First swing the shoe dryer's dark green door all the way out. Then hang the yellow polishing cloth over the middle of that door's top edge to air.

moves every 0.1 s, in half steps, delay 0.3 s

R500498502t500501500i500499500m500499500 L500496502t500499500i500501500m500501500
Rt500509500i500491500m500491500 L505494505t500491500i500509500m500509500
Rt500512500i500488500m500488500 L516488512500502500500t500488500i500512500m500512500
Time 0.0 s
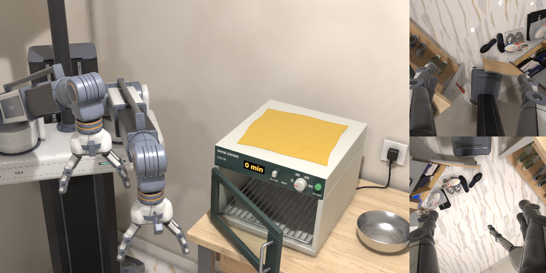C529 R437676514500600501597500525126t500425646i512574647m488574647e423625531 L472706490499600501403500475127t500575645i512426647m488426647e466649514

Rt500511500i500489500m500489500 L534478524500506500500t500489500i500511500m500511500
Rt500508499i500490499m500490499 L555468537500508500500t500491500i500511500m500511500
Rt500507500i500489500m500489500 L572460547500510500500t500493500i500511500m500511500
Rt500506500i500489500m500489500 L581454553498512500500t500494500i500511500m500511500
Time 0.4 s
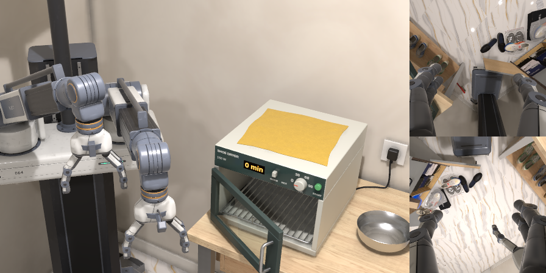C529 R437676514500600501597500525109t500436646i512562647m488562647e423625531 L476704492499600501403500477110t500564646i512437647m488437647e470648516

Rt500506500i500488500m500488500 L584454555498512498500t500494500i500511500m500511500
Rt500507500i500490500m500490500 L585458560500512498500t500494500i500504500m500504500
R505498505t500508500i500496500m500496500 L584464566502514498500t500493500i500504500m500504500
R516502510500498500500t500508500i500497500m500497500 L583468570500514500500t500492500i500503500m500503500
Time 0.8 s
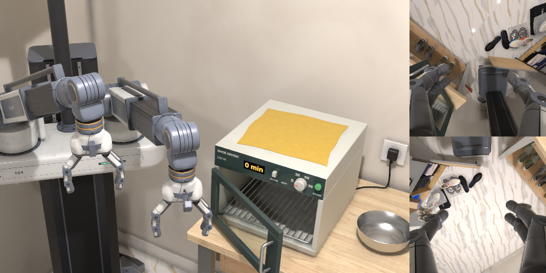C529 R437676514500600501597500525089t500444646i512550647m488550647e423625531 L493695502500600500401500485090t500556646i512450647m488450647e484640525

R539510517500496500500t500503500i500499500m500499500 L580476573500514500500t500496500i500507500m500507500
R566518525498494500500t500504500i500492499m500492499 L577480576500514498500t500500499i500502500m500502500
R585522531498492500500t500501500i500499500m500499500 L575484580500514498500t500500499
R595524535500490500500t500504500 L574490584500514498500t500489499i500507499m500507499
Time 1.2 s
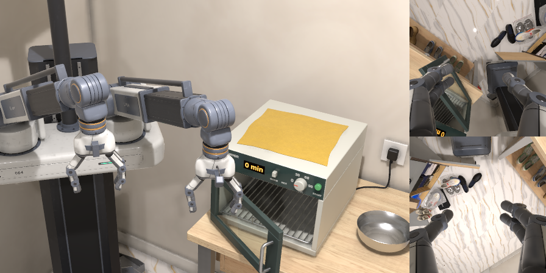C529 R441677515500600501596500527076t500452646i512544647m488544647e426626532 L511689516499600500400499496077t500548646i512454647m488454647e499635537

R599528536500490498500t500510499i500495500m500495500 L571494587502514500500t500498500i500499500m500499500
R598528538499490496500t500503500i500501500m500501500 L568496589502514500500
R597526544497490493500 L564496590500514498500
R594526547496492491500t500497500 L560496591500514498500t500502500
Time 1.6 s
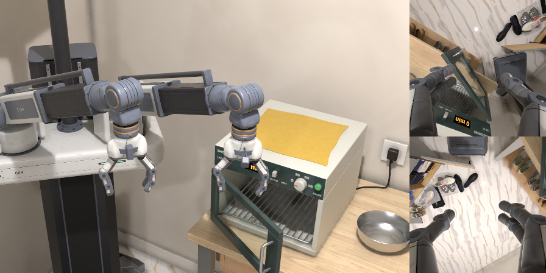C529 R461683522499600500594500533069t500456646i512542647m488542647e444631537 L528687533500600500400500506067t500543645i512459646m488459646e513634552

R591526551494492489500 L557496595500514498500
R588526554493492484500 L552494598502514498500
R588526558494492482500 L547494601502514498500
R585524562492492480500 L543494602500514500500
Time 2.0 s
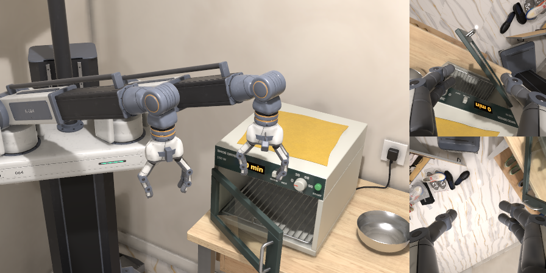C529 R482690531505600498592497539069t500456646i512542647m488542647e460636546 L542687552500600499401500517075t500547645i512455647m488455647e524634568

R582524565493494478500 L539494603500514500500
R579526567491494475500 L536494604502514498500
R579526567492494474500 L532494605502516498500
R578526566492494474500 L528494606500516498500
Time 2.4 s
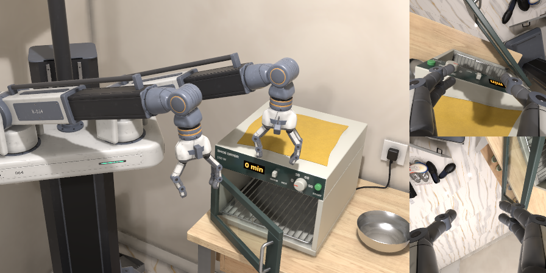C529 R502696543518598493589487544069t500456645i512542647m488542647e469642559 L553686574500600499404500527075t500547645i512455647m488455647e532634587

R573534557493494478500 L528494606500514498500
R567546541494496482500 L526494604502514500500
R556558523495498487500 L522502587502512500500
R544564506 L515514563502508500500
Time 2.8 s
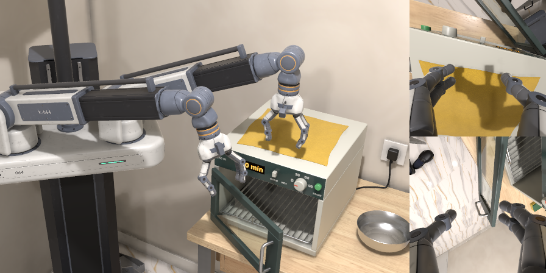C529 R520703556535593488583475549069t500456645i512542647m488542647e476651573 L561686596501600499408501538075t500547645i512455647m488455647e538633606

R534566495 L506520536502504500500
R529568490 L501516515
R506556481501500504500 L500508502
R472534469505504515500 L498502500
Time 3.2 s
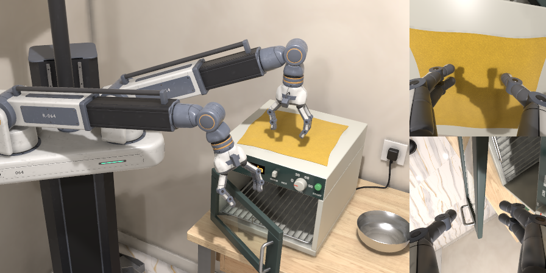C529 R531716559540590486582472551069t500456645i512542647m488542647e483663576 L565689611500600499410500544075t500547645i512455647m488455647e542636617

R448514466510512521500
R441502473514522520500
R439498478514528520500
R442496485514530520500
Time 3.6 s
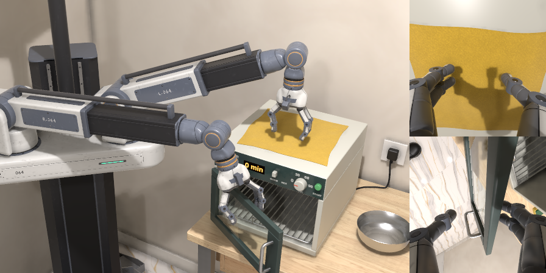C529 R528725553531594488586477546070t500456645i512543647m488544647e485669570 L565690611500600500410500544075t500547645i512455647m488455647e542637617

R443496487514532520500
R443496489512530519500
R440498495512530519500
R437498498510532519500
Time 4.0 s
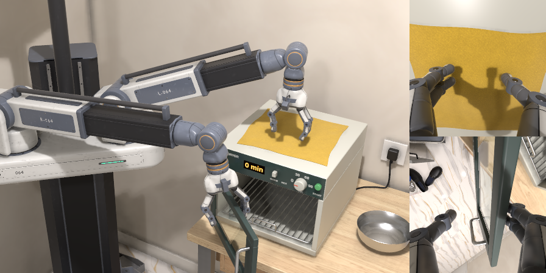C529 R515725550516598493596486524070t500456645i512543647m488543647e482667564 L565690611500600500410500544075t500547645i512455647m488455647e542637617

R434498502507534514500
R431498507506536510500
R428498513505538505500
R429496517502538502500
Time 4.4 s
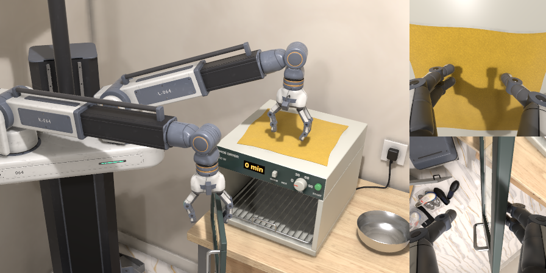C529 R501725549503600498600497500070t500456645i512543647m488543647e477666561 L565690611500600500410500544075t500547645i512455647m488455647e542637617

R429496523500538502500
R430498528500538500500
R431498532500538500500
R435498537500538500500
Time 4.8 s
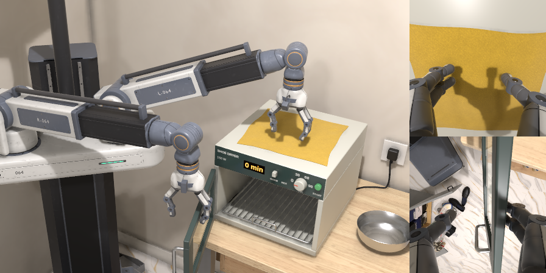C529 R486725553500600500596500472070t500456645i512543647m488543647e464666565 L565690611500600500410500544075t500547645i512455647m488455647e542637617

R440498540500536500500
R446498539502534500500
R453496539502530500500
R459496538500528500500
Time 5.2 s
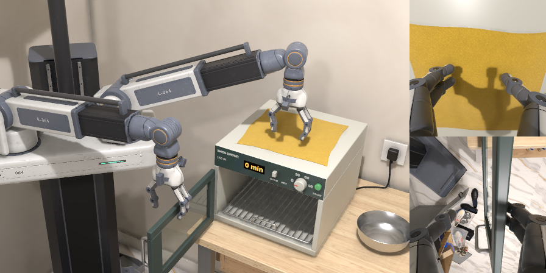C529 R473726561501600499584499446070t500456645i512543647m488543647e450667572 L565690611500600500410500544075t500547645i512455647m488455647e542637617

R465498537500526500500
R470498534502524500500
R476498527502518500500
R482498518500512500500
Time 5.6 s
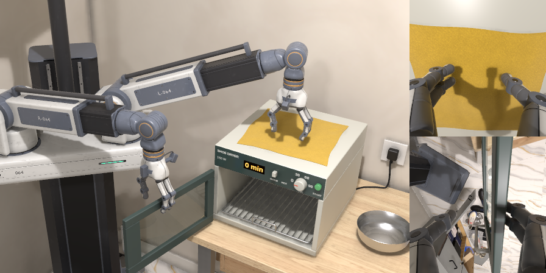C529 R464725569501600499571499429070t500456645i512543647m488543647e441667580 L565690611500600500410500544075t500547645i512455647m488455647e542637617

R490498510
hold
hold
hold
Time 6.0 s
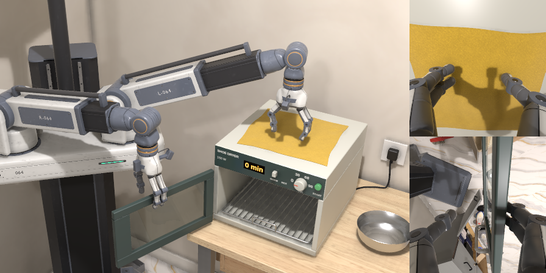C529 R461725574500600500563499423070t500456645i512543647m488543647e438667584 L565690611500600500410500544075t500547645i512455647m488455647e542637617

hold
hold
R496496501 L496494499
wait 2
L496496501
R495498503500502500500 L496498499500502500500
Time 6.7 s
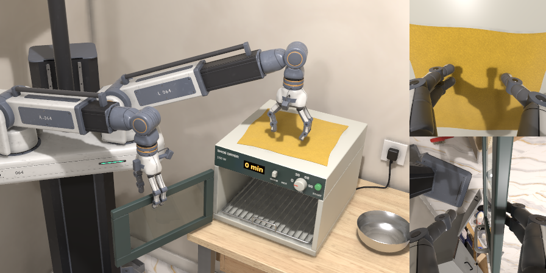C529 R461725574500600500563500423070t500456645i512543647m488543647e438667584 L565690611500600500410500544075t500547645i512455647m488455647e542637617

R492500507500506502500 L494502499
R492500508500508502500 L493504496500502500500
R492500508500506500500 L493504494
R492498510500506498500 L495504495500502500500
R492498510500506500500 L495504497
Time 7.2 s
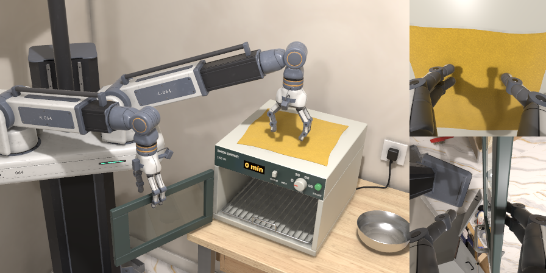C529 R460725575499600500561500421070t500456645i512543647m488543647e437667585 L564690611500600500411500545075t500547645i512455647m488455647e541638617

R492498510500506500500 L495502497500502500500
R492498508500506500500 L493502496500504500500
R492498508500506500500 L495504497
R492496510500506500500 L496508499
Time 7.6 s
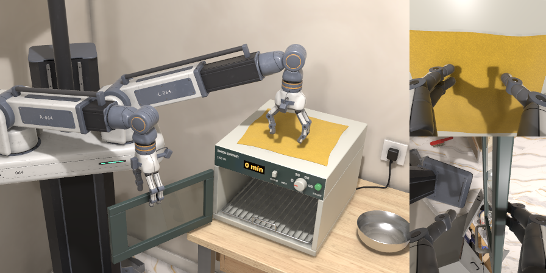C529 R459726577499600500558500418070t500456645i512543647m488543647e436667587 L564692610500600500411500546075t500547645i512455647m488455647e540639616

R494496511500506500500 L498508500
R498498500500500500500 L498494502
L496490501
Ri500497500m500496500
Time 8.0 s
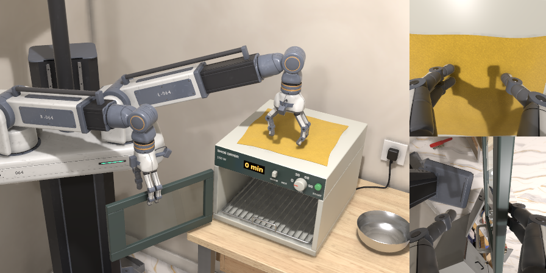C529 R458725579499600500554500416072t500456645i512545647m488545647e435667588 L563694609500600500412500548075t500547645i512455647m488455647e540640615

Ri500499500
hold
Ri500499500m500497500
Ri500498500
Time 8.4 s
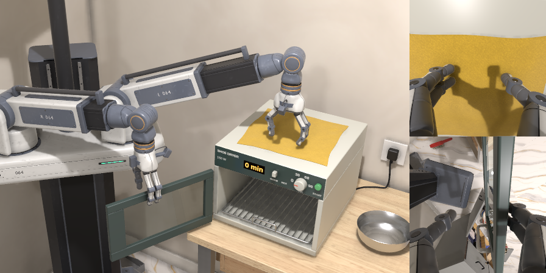C529 R458726578499600500554500416071t500456645i512544647m488544647e435667588 L563693609500600500412500548075t500547645i512455647m488455647e540640616

R498496502500502500500 L498496500500500498500
L500496500500498498500
Rm500497500 L498500502
L498504502
Rm500496500 L498508502
L498508502
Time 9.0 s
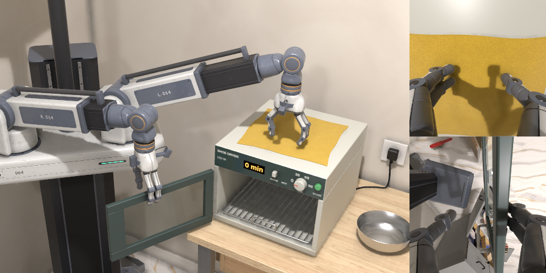C529 R458725578499600500554500416070t500456645i512543647m488544647e435667588 L563693609500600500412500547075t500547645i512455647m488455647e540640615

L496506501
Rm500496499 L496506499
L498508500
L498508502
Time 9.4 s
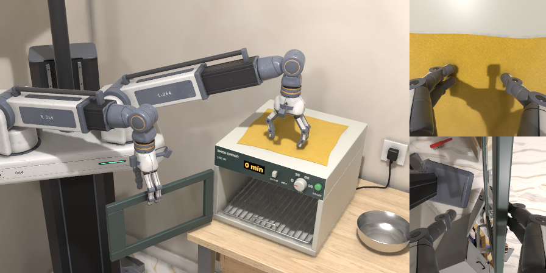C529 R458725578499600500554500416070t500456645i512543647m488543647e435667588 L563696609500600500412500547075t500547645i512455647m488455647e540642616

L498496502i500499500
Ri500498500 Lm500499500
Ri500498499
Rm500496500
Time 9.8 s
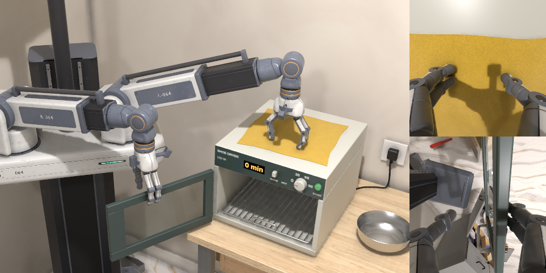C529 R458726578499600500554500416070t500456645i512543647m488544646e435667588 L563697609501600500412501547075t500547645i512455647m488455647e539643616

hold
Ri500498500
Lt500497500i500502500m500502500
Lt500495500i500505500m500505500
Lt500495500
Rm500495500 Lt500495500i500505500m500505500
Lt500495500i500505500m500505500
Lt500495500i500505500m500505500
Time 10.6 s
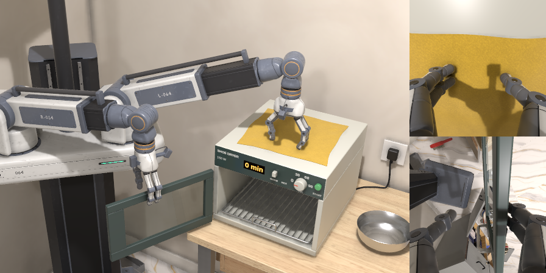C529 R458726578499600500554500416070t500456645i512543646m488543646e435667588 L563697609500600500412500547070t500544645i512457647m488457647e540643615

Lt500495500i500505500m500505500
Lt500495500i500505500m500505500
Lt500495500i500505500m500505500
Ri500498501m500496501 L496498501t500495500i500505500m500505500
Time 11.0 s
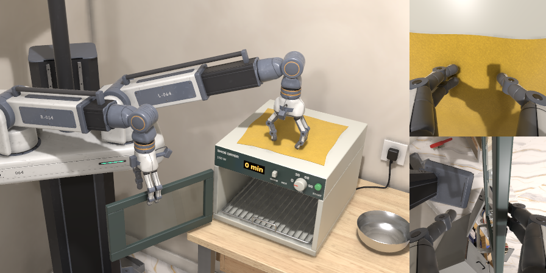C529 R458726578499600500554500416070t500456645i512543646m488543646e435667588 L563697609500600500412500547059t500538645i512462647m488462647e540643615

Lt500495500i500505500m500505500
L496500501t500495500i500505500m500505500
R498498502i500498500m500495500 L498502502t500495500i500505500m500506500
Lt500495500i500505500
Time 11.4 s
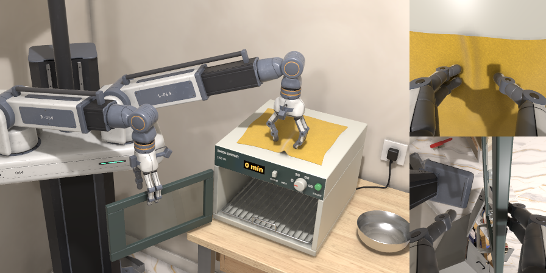C529 R458725578499600500554500416070t500456645i512543647m488543647e435667588 L563697609500600500412500547049t500533645i512467647m488467647e540643615

Rm500495499 Lt500495500i500505500m500506500
Lt500495500i500505500m500506500
Lt500495500i500505500
Ri500499499 Lt500495500i500505500m500505500
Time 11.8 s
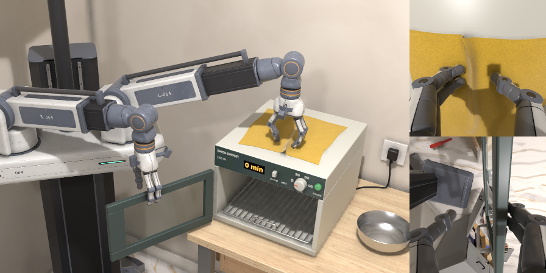C529 R458725578499600500554500416070t500456645i512543647m488543647e435667588 L563697609500600500412500547039t500527645i512472647m488472647e540643615

Lt500495500i500505500m500505500
Lt500495500i500505500m500505500
Rm500496499 Lt500496500i500505500m500505500
Lt500496500i500505500m500505500
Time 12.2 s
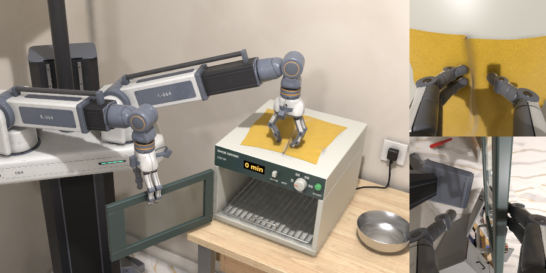C529 R458726578499600500554500416069t500456645i512543647m488543647e435667588 L563697609500600500412500547028t500522645i512478647m488478647e540643615

Ri500499500 Lt500496500i500505500m500505500
Lt500496500i500505500m500505500
Rm500496500 Lt500496500i500505500m500505500
Lt500496500i500505500m500505500
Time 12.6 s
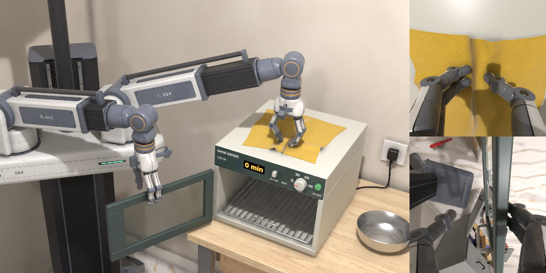C529 R458726578499600500554500416070t500456645i512543646m488543646e435667588 L563697609500600500412500547018t500517645i512483646m488483647e540643615

Lt500495500i500505500m500506500
Lt500495500i500506500m500506500
Lt500495500m500506500
L498502500t500500499i500502499m500507499
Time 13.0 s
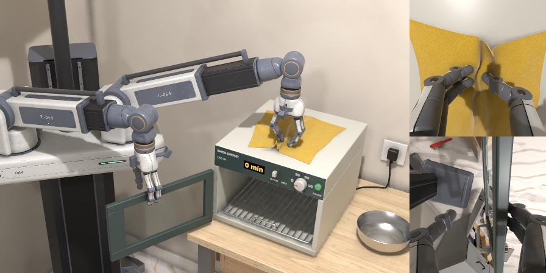C529 R458726578499600500554500416070t500456645i512543646m488543646e435667588 L563696609500600500412500547011t500514646i512486647m488487647e540643616

L498502500t500500499m500507499
Li500500499m500507499
Ri500499501 Lm500507500
Lt500491497i500506498m500506497
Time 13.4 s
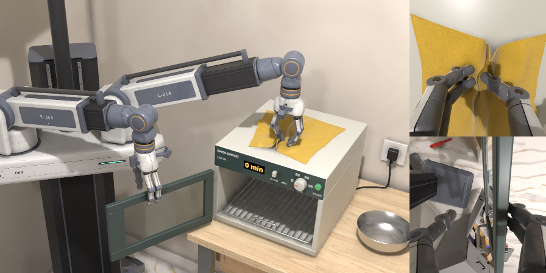C529 R458726578499600500554500416070t500456645i512543646m488543646e435667588 L563696609500600500412500547006t500513646i512488647m488492647e540643615

Lt500481491i500515494m500513492
Ri500499500 Lt500472484i500522489m500520487
Lm500521488
L498500502i500518491
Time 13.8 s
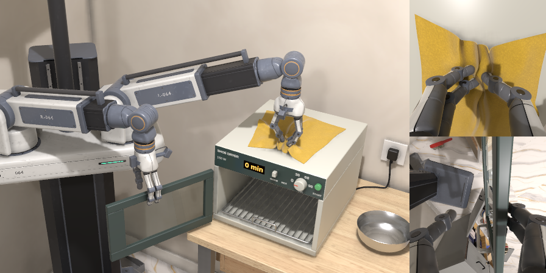C529 R458726578499600500554500416070t500456645i512543647m488543646e435667588 L563696609500600500412500547003t500512645i512489646m488496647e540643615

hold
L496502501
Ri500499499m500496500
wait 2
R501494496t500497500i500502500m500499501 L496494499498502500500
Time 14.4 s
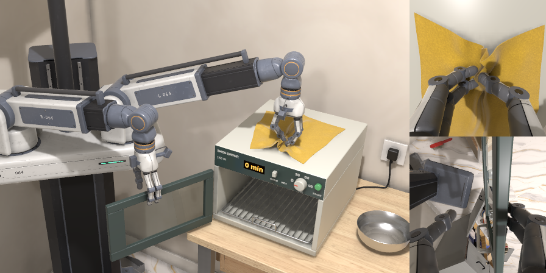C529 R458726578499600500554500416070t500456645i512543647m488543646e435667588 L563697609500600500412500547000t500509643i512492645m488496646e539643615

R504488491i500503500 L493486494498504498500
R510476482 L487470487499506494500
R511464476m500502500 L482452482498510491500
R508442481m500503499 L475436474498514489500
R504422491500500498500 L472424469496516489500
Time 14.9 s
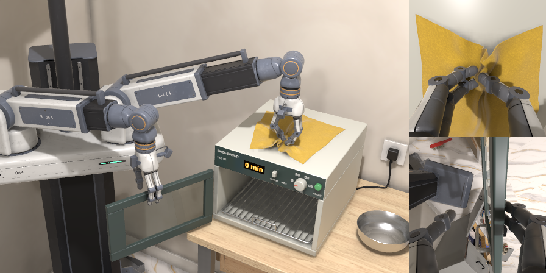C529 R459724577499600500554500416072t500454645i512544646m488542647e437665586 L563695608502600500413502549000t500509643i512492645m488496646e537641615

R502414490502502492500 L469418464497518487500
R503420486505506485500 L465416462497518487500
R505442477510508475500 L463418455497520487500
R508466471511508468500 L458424448495522487500
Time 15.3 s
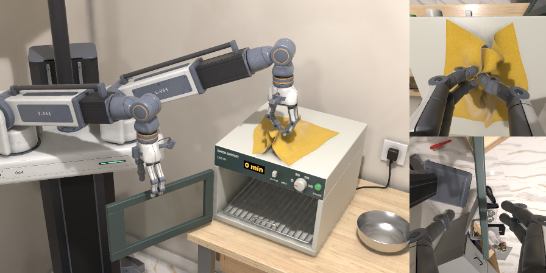C529 R461711573500600500554500416075t500454645i512545646m488545647e438654583 L558681602510599497419510557000t500509643i512493645m488496646e529629611

R509482469512510466500 L452436440496526489500
R509488469512510466500 L445446435498526491500
R511492468512510464500 L441460425497526493500
R511496468512510464500 L440474421499528496500
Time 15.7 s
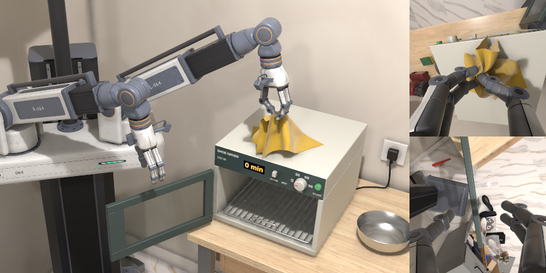C529 R464700568520598506548496412075t500454645i512545646m488545646e429648575 L550665592519598492430519569000t500509643i512493645m488496646e517617605

R511496470512510466500 L438486419498528498500
R511496470512510466500 L436496418498528500500
R511496470512510464500 L438504419500526502500
R509496469512512466500 L440512421502526502500
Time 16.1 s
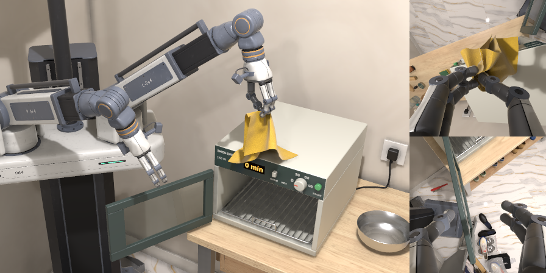C529 R467699562545589512540492409075t500454645i512545646m488545646e419653568 L537658576521597487446522581000t500509643i512494645m488496646e506613594

R511496470512512466500 L446524429505526503500
R512496472512510466500 L451538436507526506500
R512496472510510463500 L461552446507524508500
R511496470510510463500 L467560456508522508500
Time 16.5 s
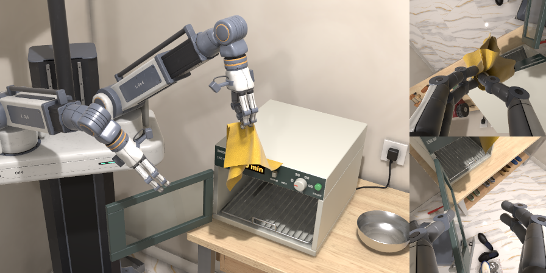C529 R470698555567573514530491405075t500454645i512545646m488545646e411660562 L524660559517597484463521591000t500509643i512494645m488496646e498615581

R510498472512510466500 L475564466510518508500
R512498472512510466500 L479568473510516510500
R514498472512510466500 L482568478510516510500
R514496472512510466500 L482564480510514508500
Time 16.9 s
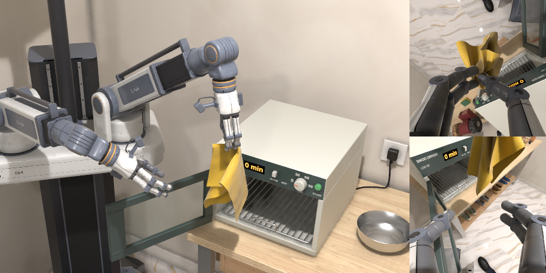C529 R474697548584552514521492402075t500454645i512545646m488545646e405669558 L516672548510599489479513597000t500509643i512494645m488496646e495625570

R512496474511510468500 L485552482509512506500
R509498477510510472500 L489540485507510506500
R505498485507506479500 L492526490505506505500
R504498491503504486500 L495516497503504503500
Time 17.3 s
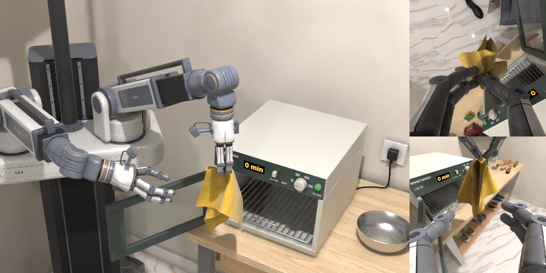C529 R477696542595528511512497401075t500454645i512545646m488545646e403680555 L512687543503600496489504599000t500509643i512494645m488496646e496636563

L496506499
hold
hold
hold
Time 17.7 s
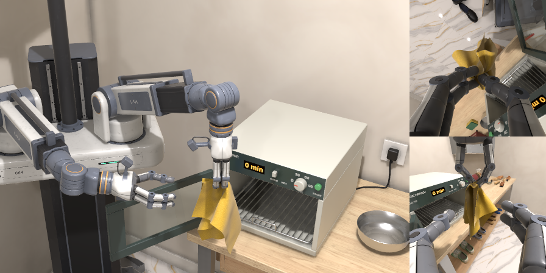C529 R479696538599514507507500400075t500454645i512545646m488545646e403685554 L511693541500600500493500600000t500509643i512494645m488497646e496640560

hold
hold
R500496502 L499496504
hold
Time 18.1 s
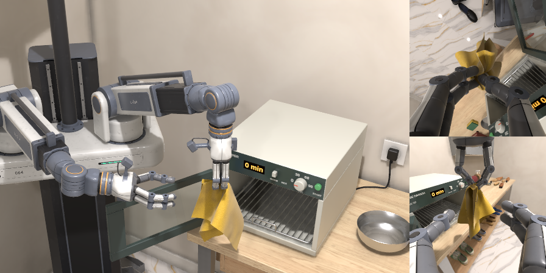C529 R479696538599514507507500400075t500454645i512545646m488545646e403685554 L511693541500600500493500600000t500509643i512494645m488497646e496640560

R499498504
hold
hold
hold
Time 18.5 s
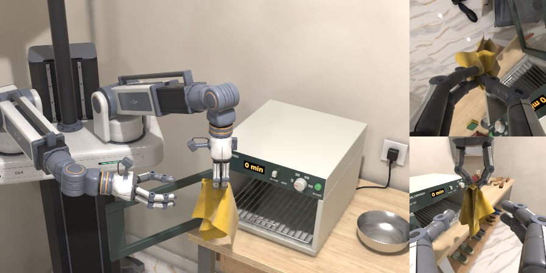C529 R479696538599514507507500400075t500454645i512545646m488545646e403685554 L511692541500600500493500600000t500509643i512494645m488497646e496639560

hold
hold
hold
hold
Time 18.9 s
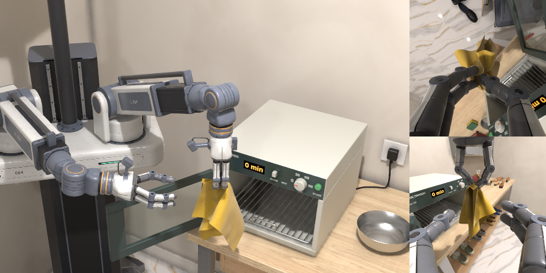C529 R479696539599514507507500400075t500454645i512545646m488545646e403685554 L511692541500600500493500600000t500509643i512494645m488497646e496639560

L500498502
hold
hold
hold
